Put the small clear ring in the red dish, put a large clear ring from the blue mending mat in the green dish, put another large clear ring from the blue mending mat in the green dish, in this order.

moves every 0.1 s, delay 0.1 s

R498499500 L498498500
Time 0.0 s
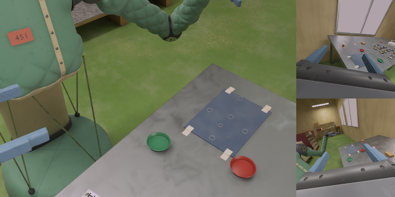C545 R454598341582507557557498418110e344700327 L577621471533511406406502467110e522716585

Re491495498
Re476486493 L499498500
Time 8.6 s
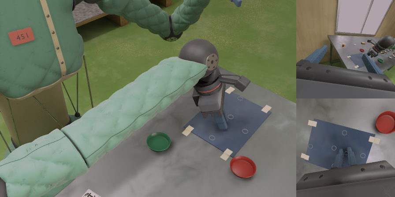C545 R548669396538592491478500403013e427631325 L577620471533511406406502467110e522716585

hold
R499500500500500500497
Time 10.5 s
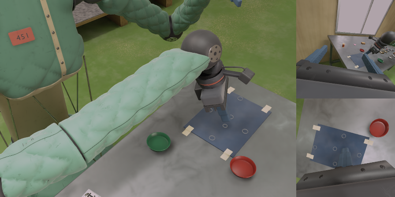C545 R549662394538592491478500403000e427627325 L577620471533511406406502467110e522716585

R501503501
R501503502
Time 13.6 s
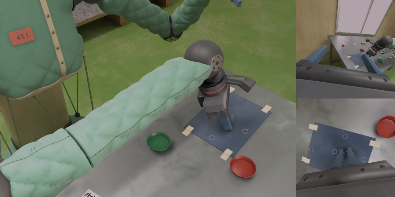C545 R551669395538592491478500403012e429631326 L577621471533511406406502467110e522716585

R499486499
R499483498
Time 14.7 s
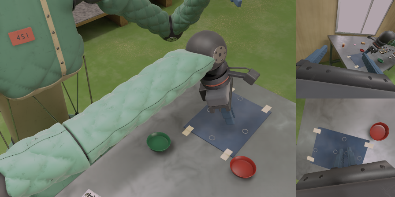C545 R552661392538592491477500403012e427627325 L577621471533511406406502467110e522716585

R503491464499506498500
R503493455499507497500
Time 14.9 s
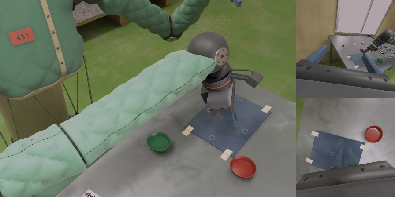C545 R552659385538592490474500403012e425626323 L577621471533511406406502467110e522716585

R504498452499507497500
R504504457499506497500
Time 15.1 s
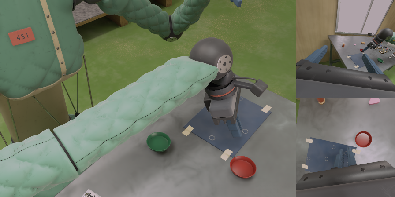C545 R553659375540591487469500405012e421627321 L577620471533511406406502467110e522716585

R503508468499504498500
R501509478500503499500
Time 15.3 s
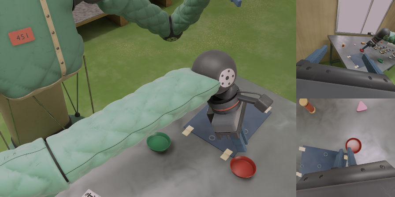C545 R554660366541590485465500406012e419628320 L577620471533511406406502467110e522716585

R500507488
R499504495
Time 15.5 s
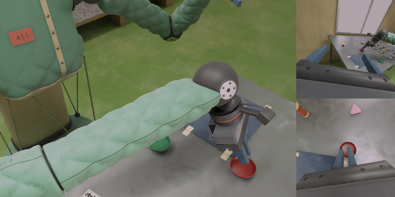C545 R555663362541590484463500407012e418629320 L577621471533511406406502467110e522716585

R499502499
hold
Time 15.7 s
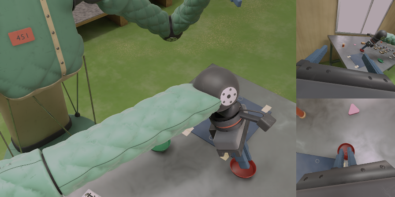C545 R555663361541590484463500407012e417630319 L577621471533511406406502467110e522716585

hold
R498498500
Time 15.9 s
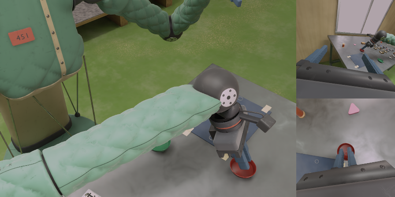C545 R555664361541590484463500407012e417630319 L577621471533511406406502467110e522716585

hold
R499499500
R499504502
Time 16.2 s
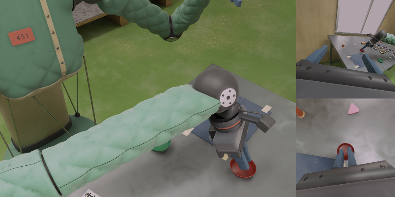C545 R555664361541590484463500407012e417630319 L577620471533511406406502467110e522716585

R498509503
R498510502
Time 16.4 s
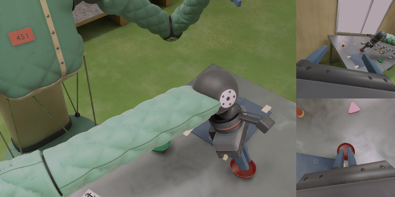C545 R555666362541590484463500407012e417630319 L577620471533511406406502467110e522716585

R498507500500500500510
R498503500500500500503
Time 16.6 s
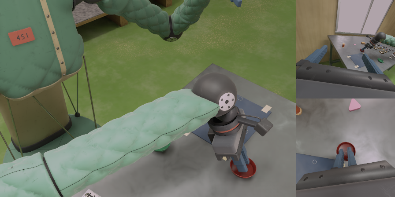C545 R554668362540590484463500407012e417632319 L577621471533511406406502467110e522716585

hold
R499498501500500499497
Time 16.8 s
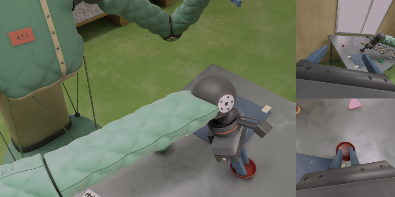C545 R554669362540590484463500407022e417632319 L577620471533511406406502467110e522716585

hold
R499498500500500500500
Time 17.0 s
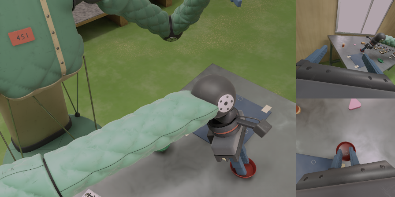C545 R554669362541590484463500407022e417633319 L577620471533511406406502467110e522716585

R499498499500500500496
hold
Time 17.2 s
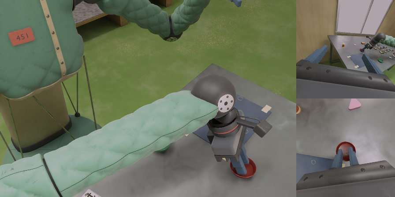C545 R554669362541590484463500407019e417632319 L577621471533511406406502467110e522716585

hold
R499498501500500500497
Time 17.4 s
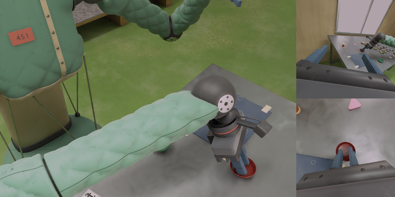C545 R554669362541590484463500407018e417632319 L577621471533511406406502467110e522716585

R499499501500500500496
hold
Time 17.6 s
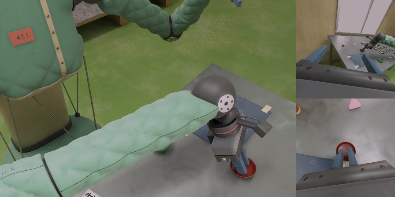C545 R554669362541590484463500407014e417632319 L577621471533511406406502467110e522716585

hold
hold
R498492500
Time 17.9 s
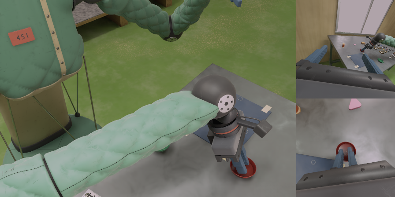C545 R554669362541590484463500407014e417633319 L577621471533511406406502467110e522716585

R498486500500500500514
R497477503500499500500
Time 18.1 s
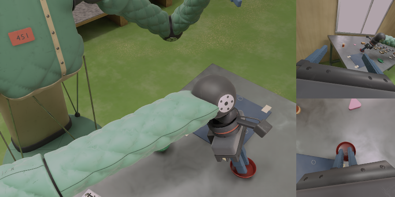C545 R554667362541590484464500407014e417631319 L577621471533511406406502467110e522716585

R494473509500498501500
R486478521500497502500
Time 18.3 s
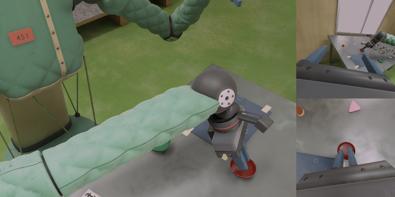C545 R554664363541590485464500407018e417630319 L577621471533511406406502467110e522716585

R479488533501497502500
R476497538501496502500e502498501
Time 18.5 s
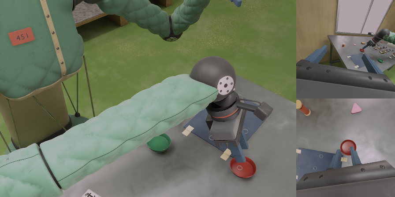C545 R550658369540591486467500406028e417627319 L577621471533511406406502467110e522716585

R477503536501496503500
R482510528501497502500
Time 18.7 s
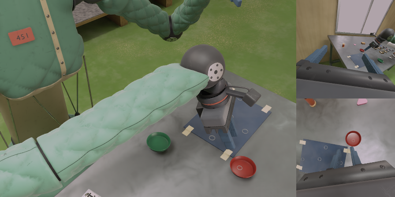C545 R546658377539591488470500405028e418626319 L577620471533511406406502467110e522716585

R487515520501498501500
R492514512500499501500
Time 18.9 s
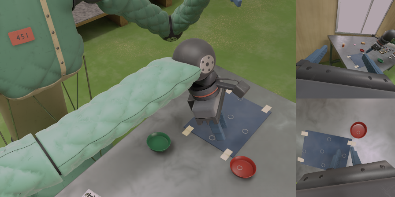C545 R542661383538592489471500404028e417628319 L577621471533511406406502467110e522716585

R496510505
R498507503
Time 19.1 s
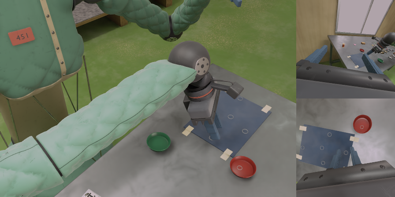C545 R541664385537592489472500404028e418629320 L577621471533511406406502467110e522716585

R498504501
R498502500
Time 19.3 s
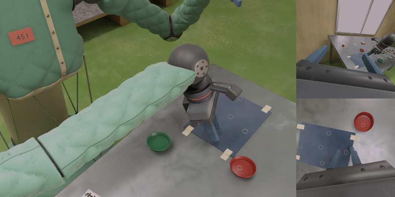C545 R541666385537592489472500404028e418630320 L577621471533511406406502467110e522716585

R499501500
R499500500
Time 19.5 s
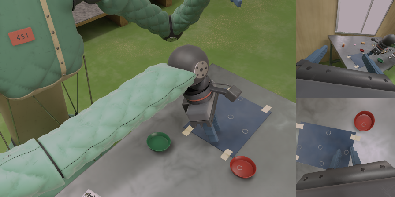C545 R541667385537592489472500404028e418630320 L577620471533511406406502467110e522716585

hold
hold
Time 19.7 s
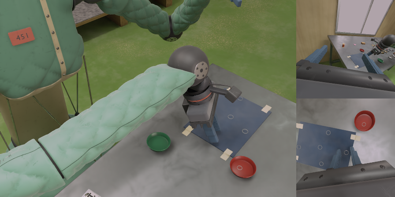C545 R541667385537592489472500404028e418631320 L577621471533511406406502467110e522716585

hold
R499501500500500500497
R500504500
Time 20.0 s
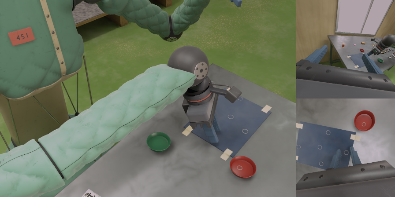C545 R541667385537592489472500404028e418631320 L577620471533511406406502467110e522716585

R500504500
R499503500500500500497
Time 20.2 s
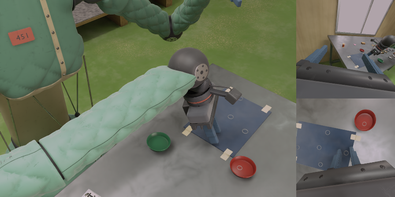C545 R541669385537592489472500404025e418631320 L577621471533511406406502467110e522716585

R499502500
hold
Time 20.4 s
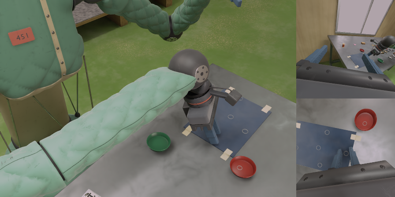C545 R541669385537592489472500404022e418632320 L577620471533511406406502467110e522716585

R499500500500500500497
hold
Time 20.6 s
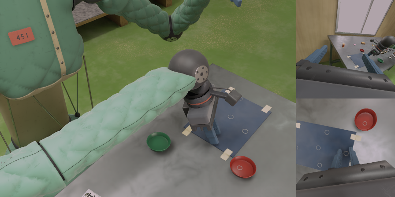C545 R541669385537592489472500404019e418632320 L577620471533511406406502467110e522716585

R499500500500500500497
hold
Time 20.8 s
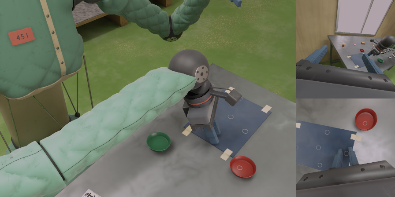C545 R541669385537592489472500404017e418632320 L577621471533511406406502467110e522716585

R499500500500500500497
hold
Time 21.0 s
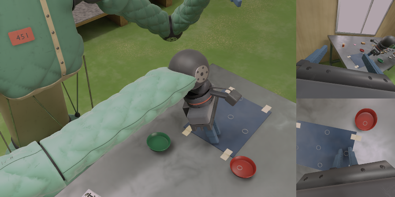C545 R541669385537592489472500404015e418632320 L577621471533511406406502467110e522716585

R499499500
R499497500
R499493500
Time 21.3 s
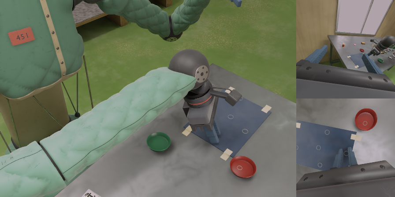C545 R541669385537592489472500404015e418632320 L577621471533511406406502467110e522716585

R497486500
R495483500
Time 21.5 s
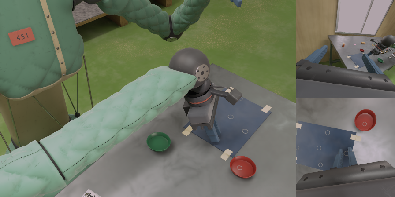C545 R541667385537592489472500404015e418631320 L577621471533511406406502467110e522716585

R495484500
R495488499
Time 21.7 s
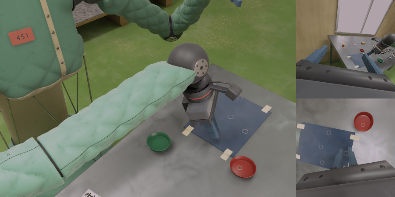C545 R540664385537592489472500404016e418630320 L577620471533511406406502467110e522716585

R496493499
R498497500
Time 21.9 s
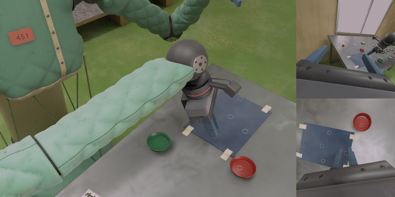C545 R540662385537592489472500404016e417628319 L577620471533511406406502467110e522716585

hold
hold
R492495499
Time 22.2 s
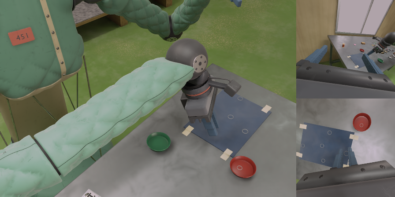C545 R540662385537592489472500404015e417628319 L577621471533511406406502467110e522716585

R483491498500501499500
R471489496500502499500
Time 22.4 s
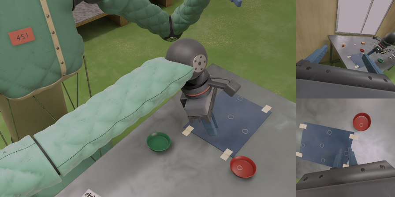C545 R538661384537592489472500404015e414628318 L577621471533511406406502467110e522716585

R460490494500503500500
R452494493500504500500
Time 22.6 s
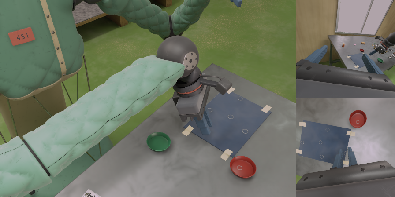C545 R531659384537592488470500405015e408627315 L577620471533511406406502467110e522716585

R450499493500505500500
R454505494500504501500e466503487
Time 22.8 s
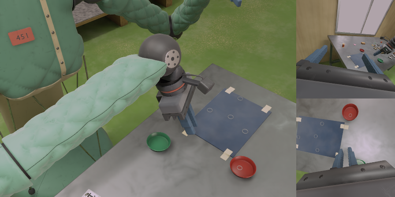C545 R520658382537592487467500406015e400627312 L577620471533511406406502467110e522716585

R462509495500503501500
R475510497
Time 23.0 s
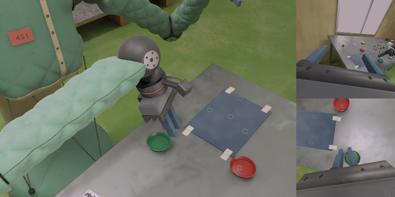C545 R513659381537592486465500406015e396627310 L577620471533511406406502467110e522716585

R486508498
R494506499
